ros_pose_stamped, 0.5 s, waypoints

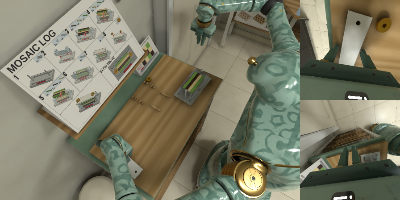R 506 -332 142, -1 -1 -100, -100 9 0, 12. L 523 366 37, 0 1 -100, -14 -99 -1, 66. Base. Camera 248 451 972, 32 -38 -87, -84 -54 -7
right_pose: {position: {x: 0.5060, y: -0.3322, z: 0.1421}, orientation: {x: 0.673, y: -0.739, z: 0.003, w: 0.006}}
right_gripper: {position: 0.0122}
left_pose: {position: {x: 0.5229, y: 0.3657, z: 0.0369}, orientation: {x: -0.998, y: 0.068, z: -0.002, w: 0.003}}
left_gripper: {position: 0.0665}
base: {forward: 0.0000, left: 0.0000, turn_left: 0.000}

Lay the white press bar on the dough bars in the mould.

right_pose: {position: {x: 0.5059, y: -0.3319, z: 0.1423}, orientation: {x: 0.674, y: -0.739, z: 0.002, w: 0.005}}
left_pose: {position: {x: 0.5223, y: 0.3656, z: 0.0366}, orientation: {x: -0.998, y: 0.068, z: -0.002, w: 0.003}}
left_gripper: {position: 0.0445}
base: {forward: 0.0001, left: -0.0005, turn_left: 0.000}
